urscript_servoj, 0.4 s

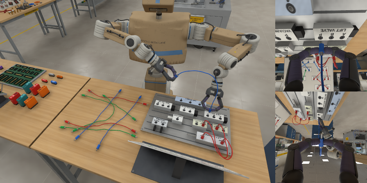R joints 114 6 -106 88 -22 16 16, 415 143 283, 7 79 -61, -100 8 0, 7, tips 0 -10 130, 0 13 130. L joints 98 64 -105 114 -58 -19 37, 456 363 87, 46 -8 -88, 14 99 -1, 7, tips 0 13 129, 0 -11 130. Torso joints 473. Base. Camera 1177 97 871, -72 -16 -68, -19 98 -4
servoj([1.9912, 0.1125, -1.8422, 1.5414, -0.3822, 0.2849, 0.2788]) # right
rq_move(241) # right
set_thumb([0.000, -0.010, 0.130]) # right
set_index([0.000, 0.013, 0.130]) # right
servoj([1.7060, 1.1181, -1.8302, 1.9832, -1.0104, -0.3305, 0.6508]) # left
rq_move(240) # left
set_thumb([0.000, 0.013, 0.129]) # left
set_index([0.000, -0.011, 0.130]) # left
set_torso([0.473])
set_base([0.000, 0.000, 0.0000])

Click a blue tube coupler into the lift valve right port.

servoj([1.9918, 0.1102, -1.8413, 1.5364, -0.3832, 0.2885, 0.2796]) # right
rq_move(255) # right
set_thumb([0.000, 0.006, 0.118]) # right
set_index([0.000, -0.011, 0.112]) # right
servoj([1.7032, 1.1121, -1.8299, 1.9854, -1.0104, -0.3353, 0.6575]) # left
rq_move(255) # left
set_thumb([0.000, -0.002, 0.119]) # left
set_index([0.000, 0.014, 0.112]) # left
set_base([0.000, 0.000, 0.0003])
